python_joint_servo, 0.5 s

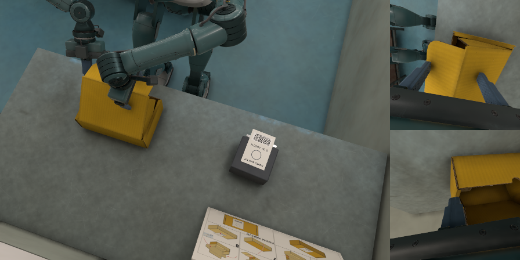R joints 122 41 -126 135 -132 59 96, 454 -123 103, 68 15 -72, -22 98 0, 0. L joints 116 14 -109 74 -54 92 -38, 478 55 169, -19 0 -98, 98 -4 -19, 92. Torso joints 286. Base. Camera 838 361 1080, -31 -10 -95, -30 95 0
right.servo_j([2.128, 0.724, -2.203, 2.350, -2.307, 1.033, 1.678])
right.gripper.move(0.000)
left.servo_j([2.016, 0.247, -1.910, 1.287, -0.941, 1.611, -0.662])
left.gripper.move(0.092)
torso.move(0.286)
base.move(0.000, 0.000, 0.000)

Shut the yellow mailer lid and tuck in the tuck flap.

right.servo_j([2.076, 0.713, -2.209, 2.342, -2.369, 1.041, 1.708])
left.servo_j([2.034, 0.280, -1.921, 1.384, -1.017, 1.506, -0.616])
left.gripper.move(0.084)
